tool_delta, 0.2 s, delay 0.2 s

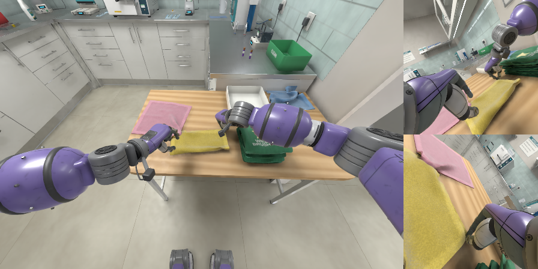R 107 490 423, 22 97 13, -48 0 88, 0, tips 15 41 122, 18 52 123, 6 45 63, -10 43 56. L -99 405 284, 31 89 33, -31 42 -85, 13, tips 15 -26 124, 15 -67 126, 6 -43 74, -10 -40 66. Base. Head 0 52. Camera 1308, 0 78 62, 100 0 0

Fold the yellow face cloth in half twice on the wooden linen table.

R484500457500505500503t500492502i498508502m500499508r500498507 L500500500500500500499t500499500i500500500m500500500r500500500 B500500500
